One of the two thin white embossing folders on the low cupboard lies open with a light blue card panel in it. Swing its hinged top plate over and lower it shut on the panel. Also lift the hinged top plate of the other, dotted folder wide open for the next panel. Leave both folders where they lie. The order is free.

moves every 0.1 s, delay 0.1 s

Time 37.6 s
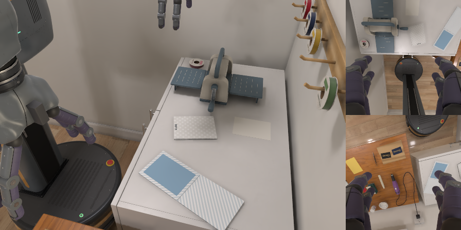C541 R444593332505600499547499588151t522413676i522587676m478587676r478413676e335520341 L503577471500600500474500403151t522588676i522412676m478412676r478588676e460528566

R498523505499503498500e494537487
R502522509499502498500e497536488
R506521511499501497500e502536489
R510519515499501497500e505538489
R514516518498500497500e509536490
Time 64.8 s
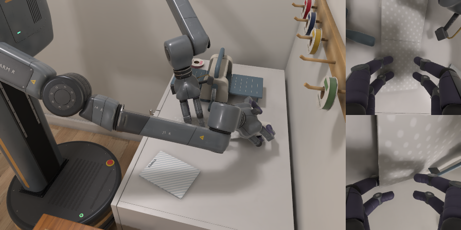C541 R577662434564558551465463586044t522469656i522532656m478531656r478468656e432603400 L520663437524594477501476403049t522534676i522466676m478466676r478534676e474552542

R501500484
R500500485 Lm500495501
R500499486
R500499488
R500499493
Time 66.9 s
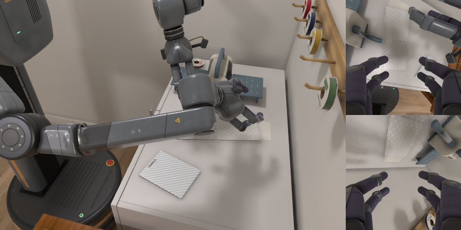C541 R556631420564558550465464586075t522453676i522547676m478547676r478453676e411612370 L513629437525594477501476403075t522547676i522453676m478453676r478547676e469536550

hold
hold
hold
hold
hold
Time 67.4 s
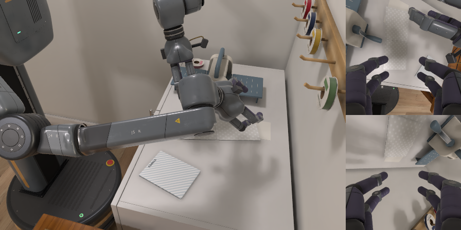C541 R556631421564558551465463586075t522453676i522547676m478547676r478453676e411612370 L513629437524594477501476403075t522547676i522453676m478453676r478547676e469536550

hold
hold
R499500500
hold
hold
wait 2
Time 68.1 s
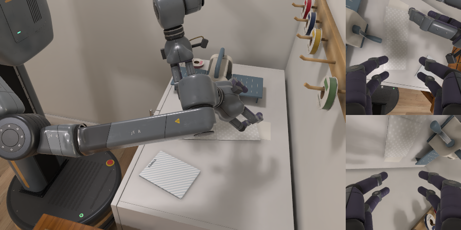C541 R556632421564558551465463586075t522453676i522547676m478547676r478453676e411612370 L513629437524594477501476403075t522547676i522453676m478453676r478547676e469536550

hold
hold
hold
hold
hold
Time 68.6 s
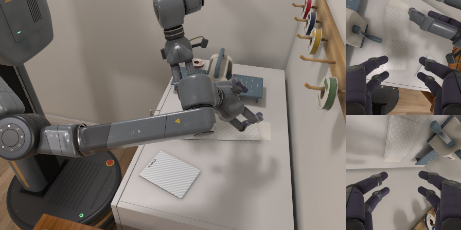C541 R556632421564558551465463586075t522453676i522547676m478547676r478453676e411612370 L513629437524594477501476403075t522547676i522453676m478453676r478547676e469536550

done
